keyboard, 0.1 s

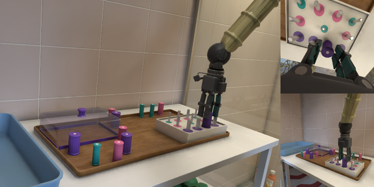R 304 264 1011, -1 100 1, 78 0 63, 42. Camera 372, 2 21 98, 99 -11 0

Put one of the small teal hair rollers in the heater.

> r7
